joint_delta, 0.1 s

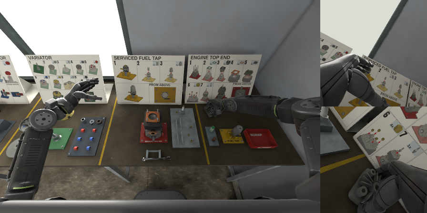R joints 75 44 -125 64 102 -8 0, 596 -322 18, 0 0 -100, 95 32 0, 70, tips 14 -1 104, 17 81 105, 3 82 105, -11 82 102, -23 75 91. L joints -7 34 14 117 85 -37 32, 505 254 298, 38 -90 -22, -92 -35 -17, 81, tips 13 10 103, 18 -89 104, 3 -89 105, -11 -90 102, -24 -88 86. Torso joints 813. Base. Head 0 53. Camera 129 -1 675, 60 0 -80, 0 -100 0

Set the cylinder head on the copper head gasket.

R576550493593360453639485t502539496i500477500m500489500r500494501 L498499501501501500498500 B500500500
